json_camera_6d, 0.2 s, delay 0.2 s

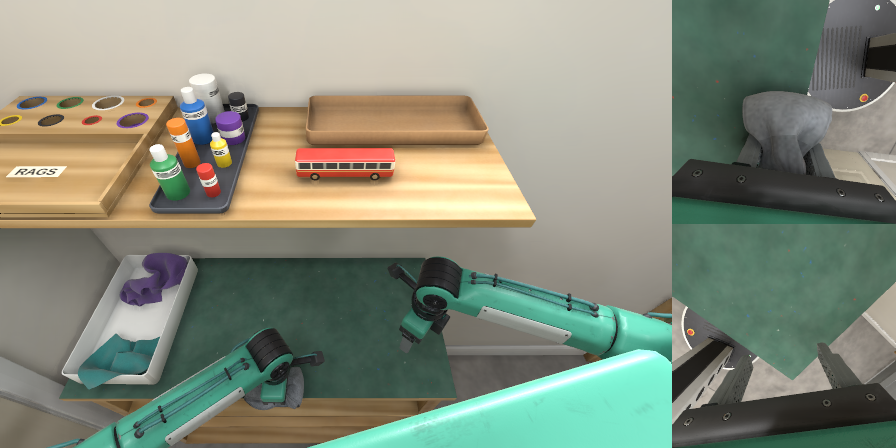R 179 242 725, -1 66 75, 64 -57 51, 80. L -130 392 771, -1 69 72, -1 72 -69, 41. Base. Camera 1690, 0 -66 -75
{"right": {"position": [0.179, 0.242, 0.725], "rotation": [-0.767, -0.485, 0.420, 0.641, -0.570, 0.514], "gripper": 0.080}, "left": {"position": [-0.130, 0.392, 0.771], "rotation": [1.000, 0.010, -0.001, -0.008, 0.721, -0.693], "gripper": 0.041}, "base": [0.000, 0.000, 0.000]}

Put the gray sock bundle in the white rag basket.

{"right": {"position": [0.179, 0.242, 0.725], "rotation": [-0.768, -0.484, 0.420, 0.641, -0.570, 0.515], "gripper": 0.080}, "left": {"position": [-0.130, 0.388, 0.772], "rotation": [1.000, 0.011, -0.001, -0.008, 0.725, -0.689], "gripper": 0.037}, "base": [0.000, 0.000, 0.000]}
